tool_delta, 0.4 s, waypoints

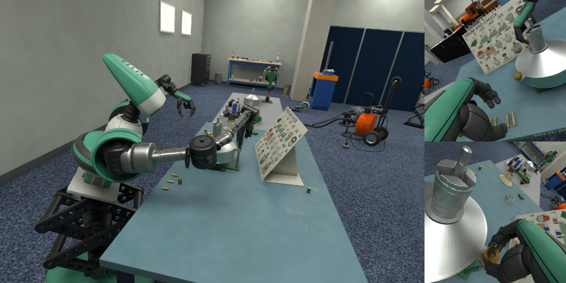R 177 461 1159, -2 100 0, 8 0 100, 22, tips 15 28 124, 24 65 125, 6 64 125, -10 43 56, -22 42 51. L -114 397 1374, 14 98 -10, -99 14 -3, 36, tips 15 -21 124, 23 -72 125, 6 -72 125, -10 -40 66, -21 -39 60. Base. Camera 598, 3 37 93, 100 -8 0

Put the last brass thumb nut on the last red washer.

R500500503500500500505t500497500i500503500m500503500r500500500l500500500 L500500500500500500499t500500500i500500500m500499500r500500500l500500499 B500500500
